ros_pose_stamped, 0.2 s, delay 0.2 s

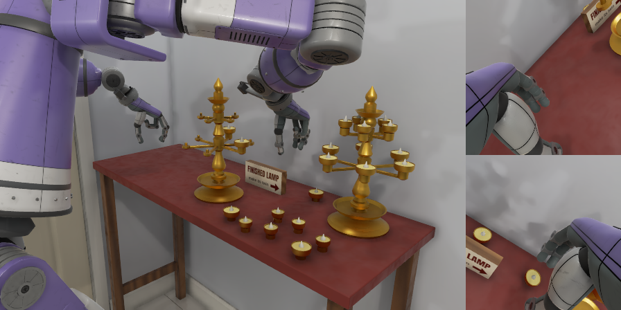R 506 -281 164, 4 -1 -100, 95 -31 4, 52, tips 15 13 124, 24 80 125, 6 80 125, -10 40 66. L 505 201 123, 0 1 -100, -83 56 0, 52, tips 15 -13 124, 24 -80 125, 6 -81 126, -10 -40 66. Base. Camera -406 -649 431, 82 49 -29, 51 -86 1
right_pose: {position: {x: 0.5065, y: -0.2808, z: 0.1643}, orientation: {x: 0.809, y: 0.587, z: 0.013, w: 0.015}}
right_gripper: {position: 0.0517}
right_thumb: {thumb_x: 0.0149, thumb_y: 0.0131, thumb_z: 0.1241}
right_index: {index_x: 0.0243, index_y: 0.0796, index_z: 0.1249}
right_middle: {middle_x: 0.0062, middle_y: 0.0801, middle_z: 0.1250}
right_ring: {ring_x: -0.0098, ring_y: 0.0399, ring_z: 0.0659}
left_pose: {position: {x: 0.5050, y: 0.2009, z: 0.1227}, orientation: {x: -0.467, y: 0.884, z: 0.002, w: 0.003}}
left_gripper: {position: 0.0522}
left_thumb: {thumb_x: 0.0151, thumb_y: -0.0133, thumb_z: 0.1244}
left_index: {index_x: 0.0237, index_y: -0.0803, index_z: 0.1254}
left_middle: {middle_x: 0.0064, middle_y: -0.0806, middle_z: 0.1255}
left_ring: {ring_x: -0.0098, ring_y: -0.0403, ring_z: 0.0660}
base: {forward: 0.0000, left: 0.0000, turn_left: 0.000}

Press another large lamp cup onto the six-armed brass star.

right_pose: {position: {x: 0.5588, y: -0.3273, z: 0.1270}, orientation: {x: 0.879, y: 0.477, z: 0.010, w: 0.017}}
right_thumb: {thumb_x: 0.0154, thumb_y: 0.0136, thumb_z: 0.1241}
right_index: {index_x: 0.0243, index_y: 0.0797, index_z: 0.1249}
right_middle: {middle_x: 0.0063, middle_y: 0.0797, middle_z: 0.1250}
right_ring: {ring_x: -0.0098, ring_y: 0.0398, ring_z: 0.0662}
left_pose: {position: {x: 0.5053, y: 0.2013, z: 0.1227}, orientation: {x: -0.467, y: 0.884, z: 0.002, w: 0.003}}
left_gripper: {position: 0.0521}
left_thumb: {thumb_x: 0.0152, thumb_y: -0.0128, thumb_z: 0.1244}
left_index: {index_x: 0.0236, index_y: -0.0809, index_z: 0.1254}
left_middle: {middle_x: 0.0064, middle_y: -0.0809, middle_z: 0.1255}
left_ring: {ring_x: -0.0098, ring_y: -0.0403, ring_z: 0.0661}
